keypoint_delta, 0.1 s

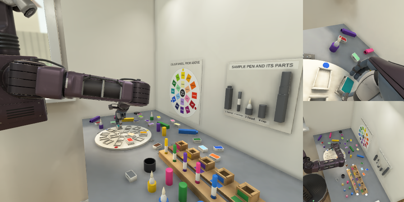R -198 309 873, -3 100 1, -43 -2 90, 39, tips 12 14 105, 20 65 105, 5 66 106, -8 34 55, -18 33 50. Base. Camera 349, 0 19 98, 100 1 0

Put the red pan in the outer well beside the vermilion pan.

R467477520504500505499500493t500502499i500499500m500499500r500500500l500500500 B500500500
